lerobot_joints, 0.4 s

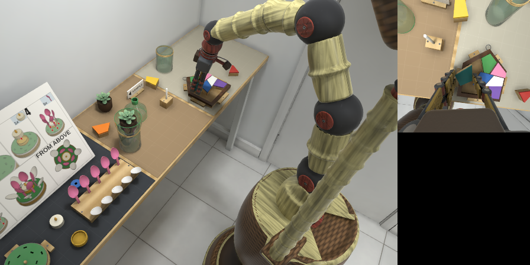R joints 6 13 17 99 1 40 -36, 630 -58 86, 19 -1 -98, 49 -87 10, 45. Torso joints 65. Camera -65 672 950, 44 -49 -76, -66 -75 10
{"j1.pos": 5.8, "j2.pos": 12.7, "j3.pos": 17.5, "j4.pos": 98.5, "j5.pos": 0.6, "j6.pos": 40.2, "j7.pos": -35.9, "grip.pos": 34, "t1.pos": 65.1}

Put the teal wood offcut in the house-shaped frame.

{"j1.pos": 9.0, "j2.pos": 15.7, "j3.pos": 16.2, "j4.pos": 95.5, "j5.pos": -0.3, "j6.pos": 50.8, "j7.pos": -10.7, "grip.pos": 28, "t1.pos": 65.1}
